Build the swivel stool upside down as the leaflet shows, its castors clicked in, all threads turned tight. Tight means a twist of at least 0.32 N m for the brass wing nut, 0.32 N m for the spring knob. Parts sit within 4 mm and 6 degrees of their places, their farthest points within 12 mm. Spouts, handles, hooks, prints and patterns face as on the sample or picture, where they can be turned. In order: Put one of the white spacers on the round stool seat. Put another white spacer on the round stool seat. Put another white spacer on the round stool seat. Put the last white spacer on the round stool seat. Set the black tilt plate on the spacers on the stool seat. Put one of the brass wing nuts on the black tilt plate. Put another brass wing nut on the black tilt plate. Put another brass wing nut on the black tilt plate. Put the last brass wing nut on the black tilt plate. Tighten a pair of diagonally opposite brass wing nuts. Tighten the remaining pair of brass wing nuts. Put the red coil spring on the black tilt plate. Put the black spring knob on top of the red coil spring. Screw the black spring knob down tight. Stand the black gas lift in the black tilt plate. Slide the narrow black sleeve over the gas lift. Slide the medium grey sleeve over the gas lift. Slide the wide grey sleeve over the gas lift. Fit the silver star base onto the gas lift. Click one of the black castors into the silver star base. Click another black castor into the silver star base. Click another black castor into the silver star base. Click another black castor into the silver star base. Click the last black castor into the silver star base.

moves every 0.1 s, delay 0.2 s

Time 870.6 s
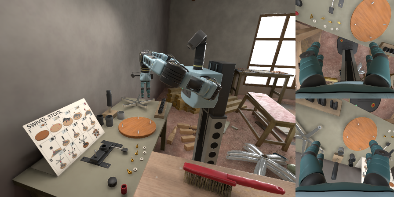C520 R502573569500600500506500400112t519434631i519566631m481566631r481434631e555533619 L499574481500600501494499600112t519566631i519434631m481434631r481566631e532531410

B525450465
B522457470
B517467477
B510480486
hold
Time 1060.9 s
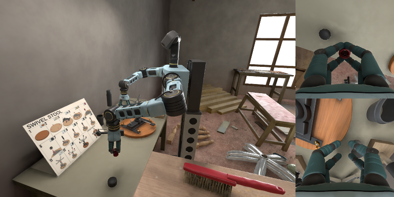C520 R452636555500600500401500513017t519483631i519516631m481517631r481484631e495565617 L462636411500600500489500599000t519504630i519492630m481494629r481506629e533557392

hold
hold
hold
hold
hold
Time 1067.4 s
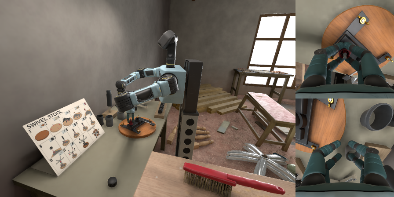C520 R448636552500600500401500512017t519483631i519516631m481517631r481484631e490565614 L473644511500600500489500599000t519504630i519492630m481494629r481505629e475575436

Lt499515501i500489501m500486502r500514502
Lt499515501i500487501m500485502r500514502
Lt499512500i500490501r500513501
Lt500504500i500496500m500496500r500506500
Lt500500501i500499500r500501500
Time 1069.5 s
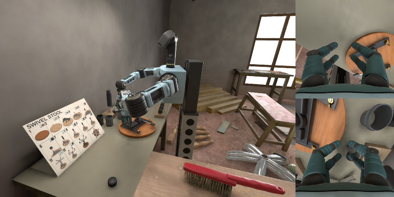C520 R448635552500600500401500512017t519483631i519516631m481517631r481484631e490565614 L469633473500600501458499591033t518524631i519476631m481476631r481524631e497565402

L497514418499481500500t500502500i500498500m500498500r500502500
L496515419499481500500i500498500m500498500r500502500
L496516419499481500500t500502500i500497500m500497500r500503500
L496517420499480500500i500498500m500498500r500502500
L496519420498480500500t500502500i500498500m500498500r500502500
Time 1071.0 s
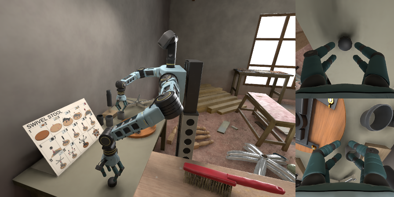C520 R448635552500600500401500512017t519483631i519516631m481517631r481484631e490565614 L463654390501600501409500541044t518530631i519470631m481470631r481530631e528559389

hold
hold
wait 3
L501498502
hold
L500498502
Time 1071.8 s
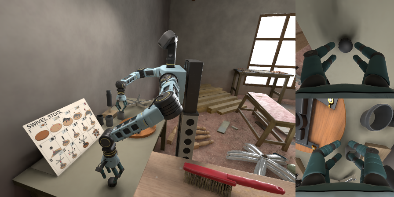C520 R448635552500600500401500512017t519483631i519516631m481517631r481484631e490565614 L463655390501600500409500541044t518530631i519470631m481470631r481530631e527559389

hold
hold
L500503502
L500508503
L501515503
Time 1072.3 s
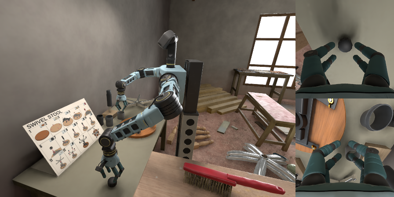C520 R448635552500600500401500512017t519483631i519516631m481517631r481484631e490565614 L463655390501600500409500541044t518530631i519470631m481470631r481530631e527559389

L501520503
L501521502
L501518502499500501500t500495500i500505500m500505500r500495500
L500513501
L501509501t500495500i500505500m500505500r500495500
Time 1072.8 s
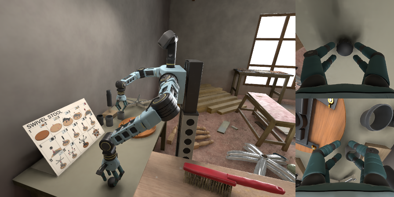C520 R448635552500600500401500512017t519483631i519516631m481517631r481484631e490565614 L463662391501600500409500541044t518530631i519470631m481470631r481530631e525561389

L501506501t500495500i500505500m500505500r500495500
L501503501500500500500t500495500i500505500m500505500r500495500
Lt500495500i500505500m500505500r500495500
Lt500498500i500505500m500505500r500495500
Lt500501500i500499500m500499500r500495500
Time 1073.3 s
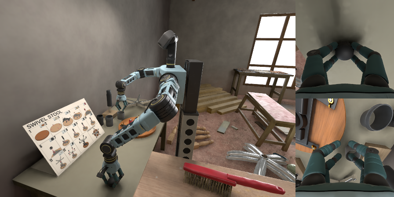C520 R448635552500600500401500512017t519483631i519516631m481517631r481484631e490565614 L463665391500600500409500541029t518522631i519477631m481477631r481523631e523562390

Lt500498499i500502499m500502499r500499499
L501496500t500487496i500518494m500518494r500484494
L501491500t500478491i500532485m500532485r500471486
L501486504500499500500t500474488i500539478m500538478r500464479
L501482512500496500500m500536479r500465480
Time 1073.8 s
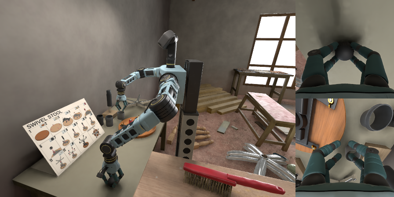C520 R448635552500600500401500512017t519483631i519516631m481517631r481484631e490565614 L463665391500600500409500540025t519520631i519479631m481480631r481519630e523562390

L501480523500493500500m500535480
L502479535500490500500i500537479
L503477548500487500500
L504474560500483500500
L504471569500481500500
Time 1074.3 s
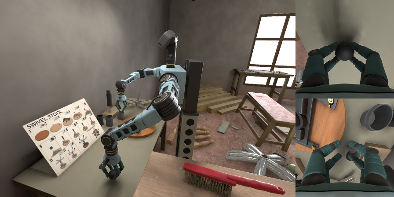C520 R448635552500600500401500512017t519483631i519516631m481517631r481484631e490565614 L463658398500600500406500533022t520518630i519480631m481483630r481517630e526560389

L504470574500480500500
L504470576500479500500
L505471577501479500500
L505472577501479500500
L505472577501479500500
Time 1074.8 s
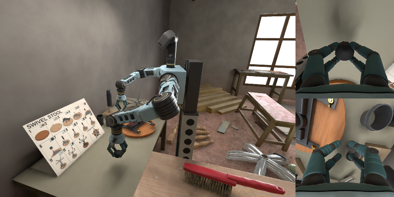C520 R448635552500600500401500512017t519483631i519516631m481517631r481484631e490565614 L465647425500600499400500508022t520518630i519480631m481483630r481517630e525560389

L505473577500479500500i501537479m501532481r501467480e456511515
L505473578501479500500e450512521
L505474577500479499500
L505475577501479499500
L505476578501478500500
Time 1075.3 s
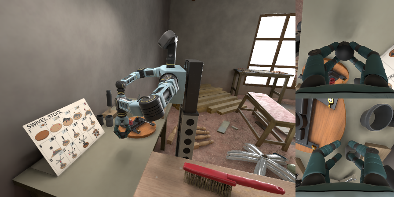C520 R448635552500600500401500512017t519483631i519516631m481517631r481484631e490565614 L467637456500600499402499479022t520518630i519480631m481483630r481517630e511564394

L505478579501478500500
L506480580500478500500i501537479m501532482r501467481
L506483580500479500500i501537479m501532482r501467481
L505487577501480500500i501537479m501532482r501467481e455507567
L505492571501481500500t497477490i501537479m501532482r501467481e465507563
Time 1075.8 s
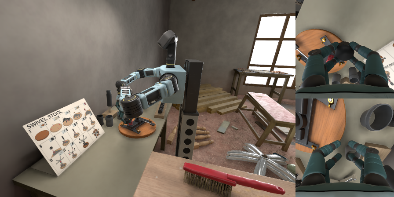C520 R448635552500600500401500512017t519483631i519516631m481517631r481484631e490565614 L469628487500600499413500451022t520518630i519480631m481483630r481517630e488570411

L505496559501484500500i501537478m502532481r501467480
L504499543501488500500i502537478m502533481r502467480
L503502528i502537478m502533481r502467480
L501505515i502537478m502533481r502467480
L500506507501499501500i502537478m502533481r502467480
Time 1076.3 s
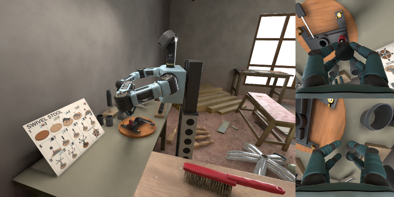C520 R448636552500600500401500512017t519483631i519516631m481517631r481484631e490565614 L470625512501600499426500433022t520518630i519480630m481483630r481517630e475573435

L499506503i502537478m502533481r502467480
L499505501i502537478m502533481r502467480
Li502537478m502533481r502467480
Li502537478m502533481r502467480
Li502537478m502533481r502467480
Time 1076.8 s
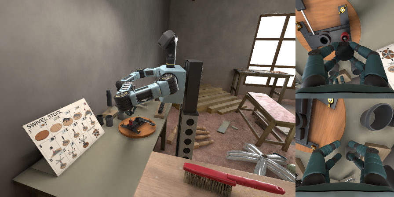C520 R448636552500600500401500512017t519483631i519516631m481517631r481484631e490565614 L470628515500600500427500432022t520518630i519480630m481483630r481517630e474575439

L501500500i502537478m502533481r502467480
Li502537478m502533481r502467480
Li502537478m502533481r502467480
Li502537478m502533481r502467480
Li502537478m502533481r502467480
Li502537478m502533481r502467480
L501500499i502537478m502533481r502467480
L501500498i502537478m502533481r502467480
Li502537478m502533481r502467480
Li502537478m503533481r502467480
Li502537478m503533481r503467480
Li503537478m503533481r503467480
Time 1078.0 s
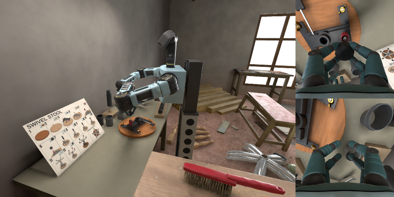C520 R448636552500600500401500512017t519483631i519516631m481517631r481484631e490565614 L470628515500600500427500432022t520518630i519480630m481483630r481517630e474575438

Li503537478m503533481r503467480
Li503537478m503533481r503467480
L503503497i503537478m503533481r503467480
L506507494i503537478m503533481r503467480
L508512492i503537478m503532481r503467480
L509515491i503537478m503532481r503467480
L507515493i503537478m503533481r503467480
L504514496i503537478m503533482r503467481
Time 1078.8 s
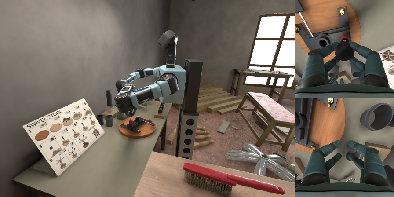C520 R448636552500600500401500512017t519483631i519516631m481517631r481484631e490565614 L471631513500600500427500432022t520518630i519480630m481483630r481517630e475576437

L502513498i503537478m503533482r503467481
L501512500500504500500i503537478m503533481r503467480
L501509500500523500500t498477490i503537478m503533481r503467481
L501505500500546500500i503537478m503533481r503467481
L501502500500564500500i503537478m503533481r503467481
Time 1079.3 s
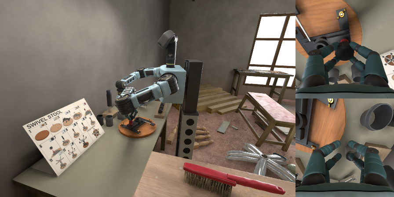C520 R448636552500600500401500512017t519483631i519516631m481517631r481484631e490565614 L472636512500600500425500434022t520518630i519480630m481483630r481517630e476578435

L501500500500573500500i503537478m503533481r503467481
L501500500500576500500i503537478m503533481r503467481
L501500500500577500500i503537478m503533481r503467481
L501500500500578500500i503537478m503533481r503467481e495485502
L501500500500578500500i503537478m504533481r503467481
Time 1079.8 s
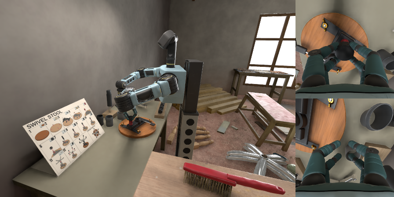C520 R448635552500600500401500512017t519483631i519516631m481517631r481484631e490565614 L473637512500600500401500515022t520518630i519480630m481483630r481517630e475575436

L501500500500578500500i503537478m504533481r504467481
L501500500501578500500i503537478m504533481r504467481
L501500500501578500500i504537478m504533481r504467481
L501500500501577500500t497478490i504538478m504533481r504467481
L501500500500577500500i504537478m504533481r504467481
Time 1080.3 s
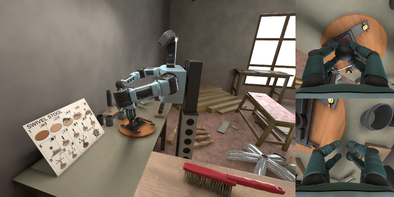C520 R448635552500600500401500512017t519483631i519516631m481517631r481484631e490565614 L473637512500600500465501594022t520518630i519480630m481483630r481517630e473570437

L501500500500577500500i504537478m504533481r504467481
L501500500500578500500i504537478m504533481r504467481
L501500500501578500500i504537478m504533481r504467481
L501500500501578500500i504537478m504533481r504467481e498489502
L500500500500578500500i504537478m504533481r504467481
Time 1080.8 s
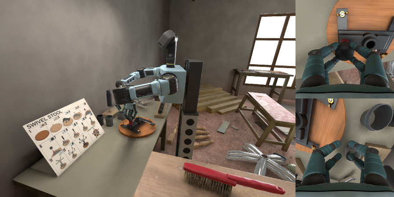C520 R448635552500600500401500512017t519483631i519516631m481517631r481484631e490565614 L473637511500600499565501576022t519518630i519480630m481483630r481517630e472566437

L500500500500578500500i504537478m504533481r504467481
L500500500500578500500i504537478m504533481r504467481
L501500500500577499500i504537478m504533481r504467481
L501500500500577500500i504537478m504533481r504467481
L501500501500578500500i504537478m504533481r504467481
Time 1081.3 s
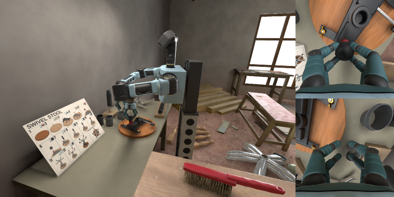C520 R448635552500600500401500512017t519483631i519516631m481517631r481484631e490565614 L473637511500600500598500480022t519518630i519480630m481483630r481517630e471562438

L501500501500574500500i504537478m504533481r504467481
L501500500500554500500i504537478m504533481r504467481
L501500500500531500500i504537478m504533481r504467481
Li504537478m504533481r504467481
Li504537478m504533481r504467481
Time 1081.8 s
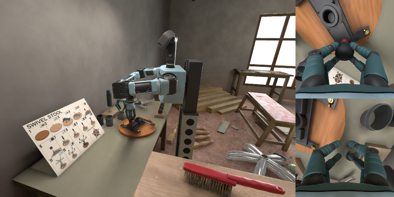C520 R448636552500600500401500512017t519483631i519516631m481517631r481484631e490565614 L472637511500600500542500409022t519518630i519480630m481483630r481517630e471559438

Li504537478m504533481r504467481
Li504537478m504533481r504467481
Lt499488496i502521491m502518492r502482492
Lt500499500i500499500m500499500r500499500
L502497500499488500500t500502500i500498500m500498500r500502500
L502494500500465500500t500504500i500496500m500496500r500504500e500498500
L502490501500444500500t499507500i500494500m500493500r500509500e500497500
